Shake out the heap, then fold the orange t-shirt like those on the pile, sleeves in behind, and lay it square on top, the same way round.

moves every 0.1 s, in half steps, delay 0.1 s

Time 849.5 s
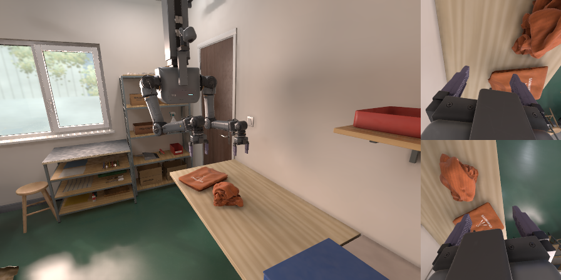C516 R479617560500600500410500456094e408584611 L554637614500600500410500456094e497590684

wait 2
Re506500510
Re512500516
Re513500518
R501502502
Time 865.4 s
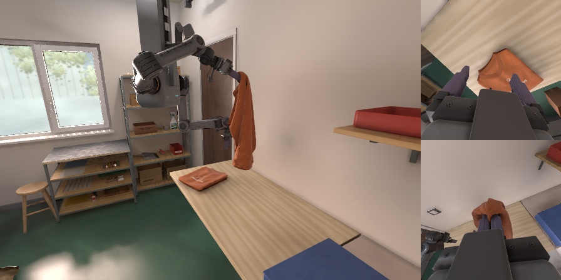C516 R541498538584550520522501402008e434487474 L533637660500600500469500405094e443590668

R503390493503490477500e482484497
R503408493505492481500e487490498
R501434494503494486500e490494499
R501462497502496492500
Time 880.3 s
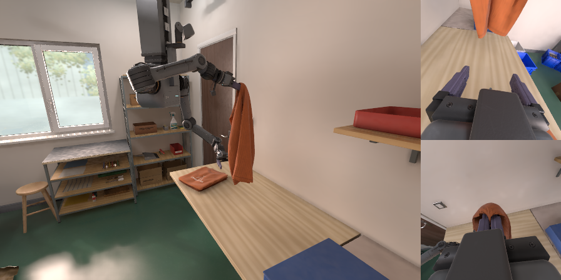C516 R543514541584542534537500407008e428499470 L529653593527534410404500472094e452588679

Le522488540
Le524488539
Le527486537
Le527486533
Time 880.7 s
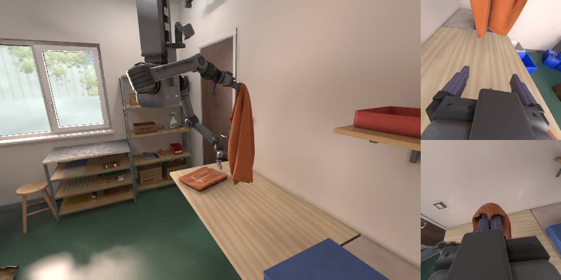C516 R543514542584542534537500407008e428499470 L529653593527534410404500472094e457586688

R506494506500502500500 L502496499500496500500
R510490513500504500500 L502492496499492498500
R516484523498508501500 L503488493496484498500
R522478529498512501500 L505482492496478498500
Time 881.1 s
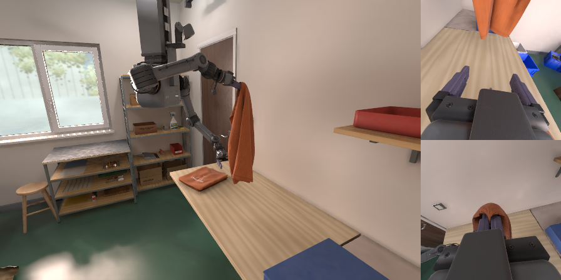C516 R544513543585542532535500406008e430498471 L529652593531533411405501467094e459584692

R525476534500514500500 L505478492498476497500
R525476534500514500500 L506478494498476497500
R525478534500512500500 L505478492496476498500
R525476534500512500500e550466535 L507478493495474496500
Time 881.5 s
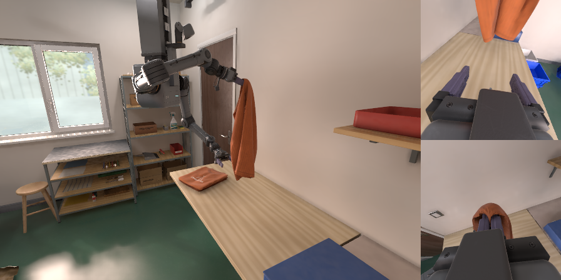C516 R550508551587543523526500403008e442494477 L530648591547531417413502451094e448586691

R525476534499514503500 L505478492495476496500
R524476532499514503500 L505480492498476497500
R527478533500512500500 L506478494498476497500
R524478532500512500500 L503478493496476498500
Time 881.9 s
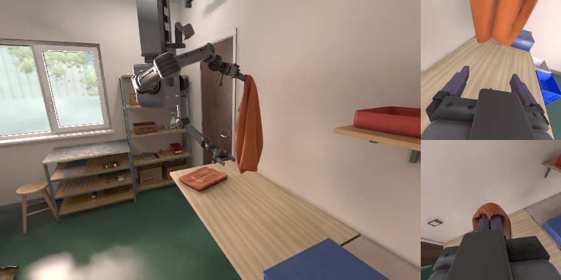C516 R555503558588544515516500401008e453486485 L531643590562527427423502436094e438588686

R524476532498514501500 L504478495496474498500
R525476534498514501500 L506478494495474496500
R525476534500514500500 L506478494497476495500
R524478532501514502500e533466557 L504480495498476497500
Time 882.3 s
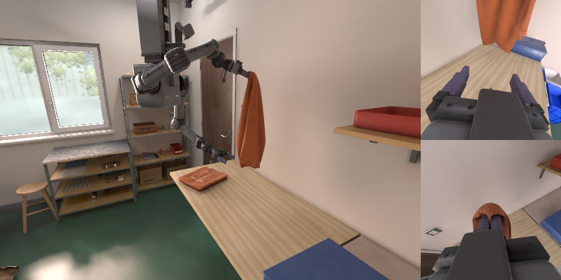C516 R561498565589545506507500400008e463480496 L532638589576523439437502422094e429588678

R524476532499512503500e529464559 L503478493496476498500
R523476533498512501500e529470562 L503478493496476498500
R524478535500514500500e526472566 L502478496498476497500
R523478533500514500500 L502478496498476497500e486496462
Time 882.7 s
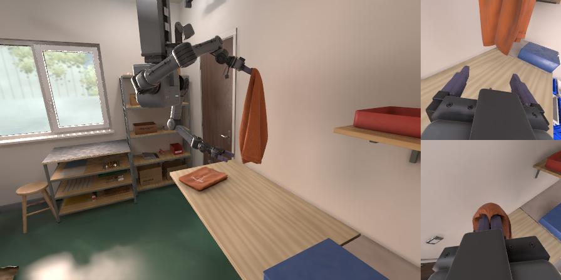C516 R566493573589546497497500400008e469473509 L533633588586520453452501412094e422588668

R518480526500510500500 L502482496496480498500e496496470
R513486518500506500500 L502488496496486498500
R508494509500504500500 L501494497499492498500
hold
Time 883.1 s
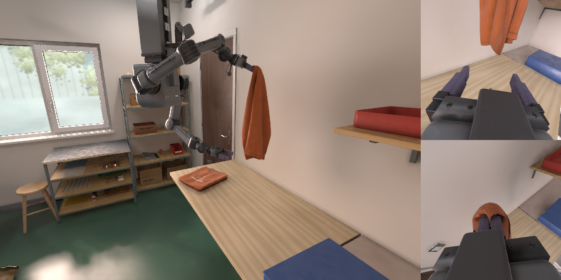C516 R570490578588547491490500400008e473468521 L533630587592518464464500407094e420587661

hold
hold
hold
hold
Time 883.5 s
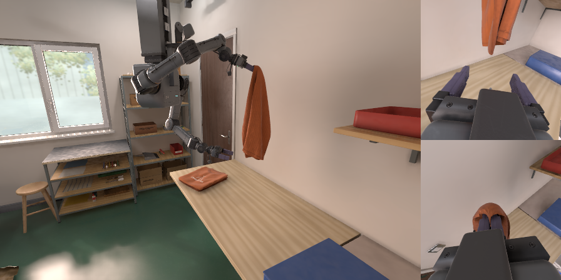C516 R570490578588547491490500401008e473468522 L533630587592518465464500407094e420587660

hold
hold
hold
hold
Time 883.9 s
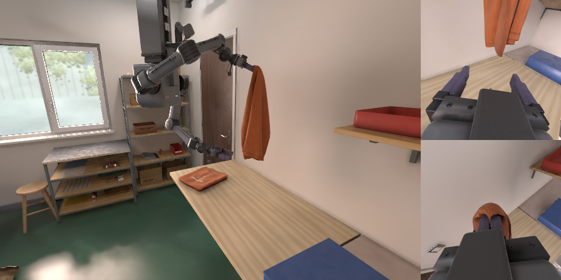C516 R570490578588547491490500401008e473468522 L533630587592518465464500407094e420587660

hold
hold
hold
hold
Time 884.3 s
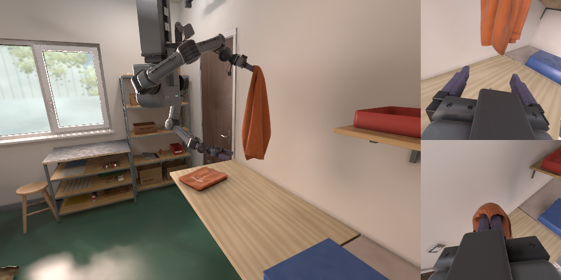C516 R570490578588547491490500401008e473468522 L533630587592518465464500407094e420587660

hold
hold
hold
hold
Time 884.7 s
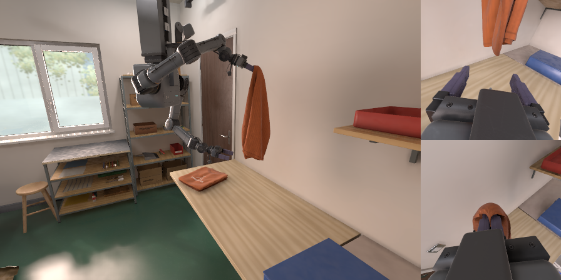C516 R570490578588547491490500401008e473468522 L533630587592518465464500407094e420587660

hold
hold
hold
hold
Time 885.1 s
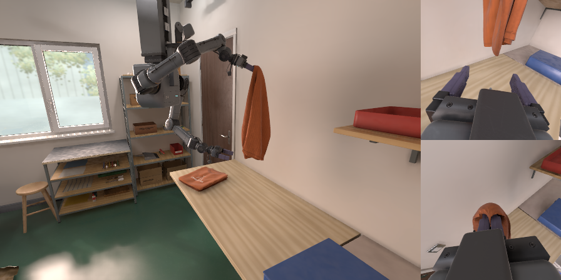C516 R570490578588547491490500401008e473468522 L533630587592518465464500407094e420587660

hold
hold
hold
hold
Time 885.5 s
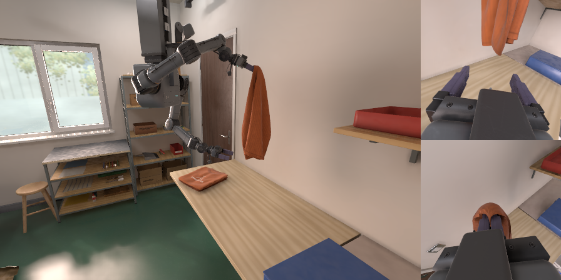C516 R570490578588547491490500401008e473468522 L533630587592518465464500407094e420587660

hold
hold
hold
hold
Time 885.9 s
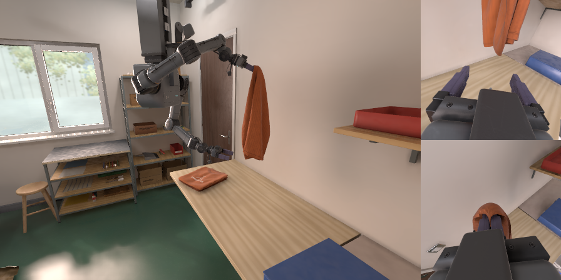C516 R570490578588547491490500401008e473468522 L533630587592518465464500407094e420587660

hold
hold
hold
hold
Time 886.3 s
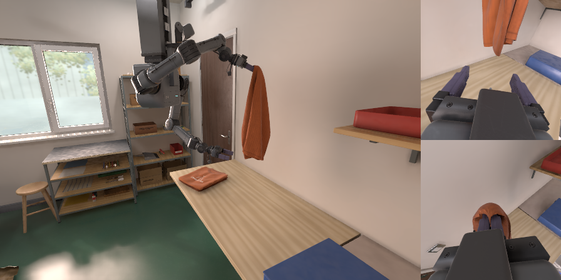C516 R570490578588547491490500401008e473468522 L533630587592518465464500407094e420587660

hold
hold
hold
hold
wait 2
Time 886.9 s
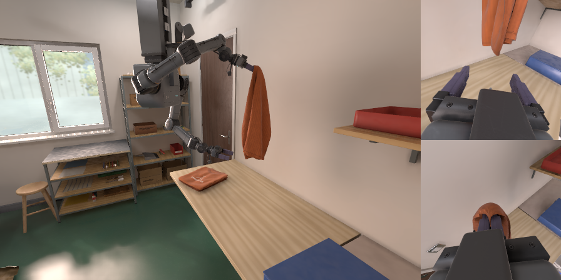C516 R570490578588547491490500401008e473468522 L533630587592518465464500407094e420587660

hold
hold
hold
hold
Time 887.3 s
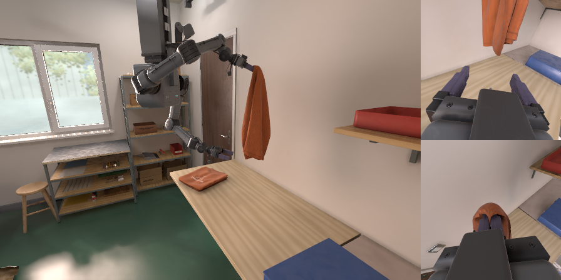C516 R570490578588547491490500401008e473468522 L533630587592518465464500407094e420587660

hold
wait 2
Le513504513
Le530510531
Le543512539
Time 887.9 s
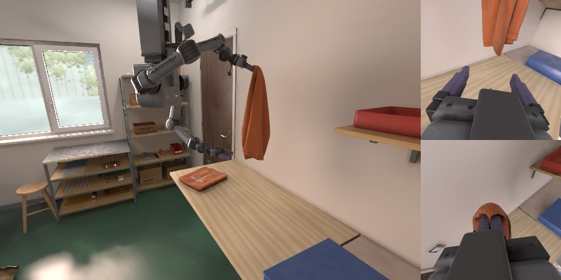C516 R570490578588547491490500401008e473468522 L533630587592518465464500407094e421587662

Le549510538
Le552508536
L502500499e555506532
Le556502527
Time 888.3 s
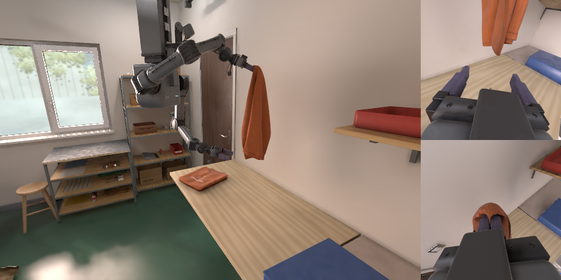C516 R570490578588547491490500401008e473468522 L533630587592518465464500407094e431589670

Le557500524
L504498495499500498477e547500511
L509496485e526500489
L520494471498498497500e516500465
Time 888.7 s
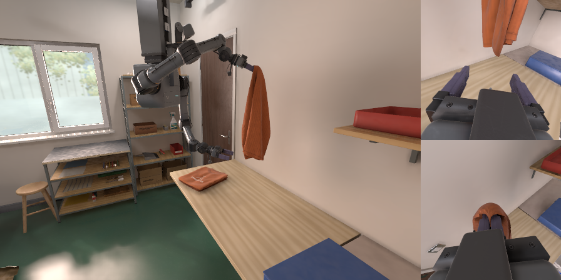C516 R570490578588547491490500401008e473468522 L534630586592517465464500407094e443590674

L532492460499496494500e519500446
L538492455498496492500
L542492458496496493500
L543492462497496495500
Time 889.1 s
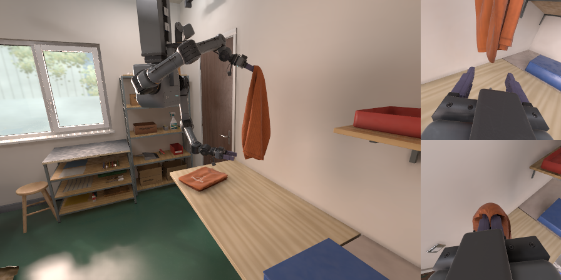C516 R570490578588547491490500401008e473468522 L541628578594512467467500406071e447590664

L544492464500496496500
L545494470500496496500
L550496474
L554498481
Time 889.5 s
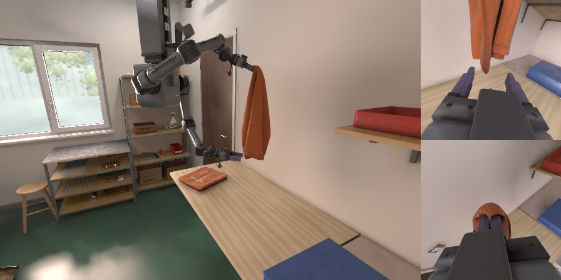C516 R570490578588547491490500401008e473468522 L551627570595508470470500405071e453587651

L558498483499498498500
L554498488
L539498490e539482479
L523500500e531488493
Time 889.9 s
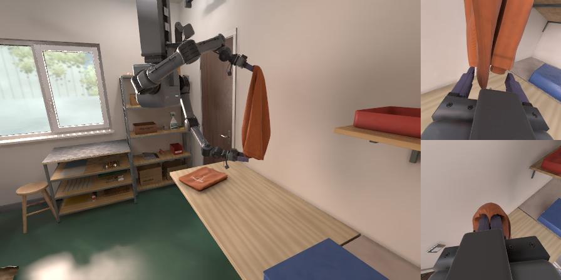C516 R570490578588547491490500401008e473468522 L563626567595507471471500404071e461583642

Le515496498
L502500499
hold
hold
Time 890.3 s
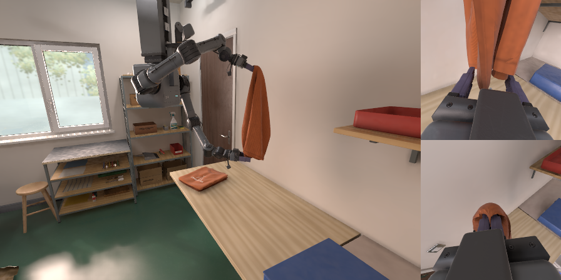C516 R570490578588547491490500401008e473468522 L565626567595507471471500404071e465582641

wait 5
L500500500500500500460
L500500500500500500460
L500500500500500500460
hold
L500500500500500500460
L500500500500500500490
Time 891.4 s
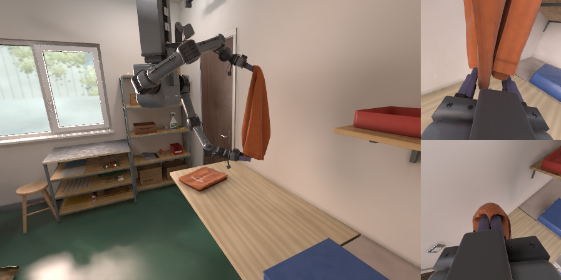C516 R570490578588547491490500401008e473468522 L565626567595507471471500404048e465582641

L500500500500500500490
L500500500500500500490
L500500500500500500490
L500500500500500500490
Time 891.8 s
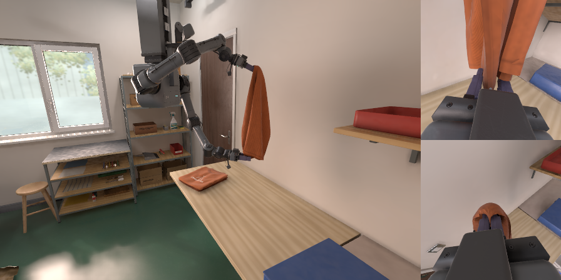C516 R570490578588547491490500401008e473468522 L565626567595507471471500404038e465582641

L500500500500500500490
L500500500500500500474
hold
hold
